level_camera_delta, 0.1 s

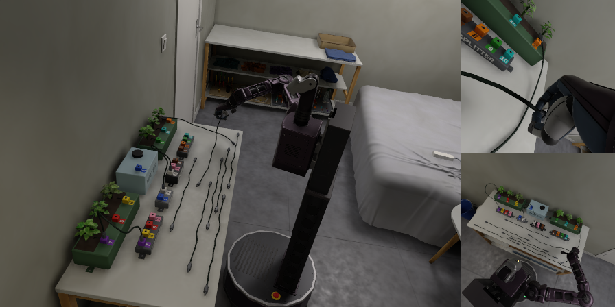R 55 944 1692, 5 99 15, -94 0 33, 0, tips 14 30 90, 16 44 91, 5 38 53, -8 35 47, -18 34 43. Base. Camera 1075, 7 57 82, 99 -12 0

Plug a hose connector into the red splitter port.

R466480493483507506500t501508497i501493496m500500500r500500500l500500500 B500500500
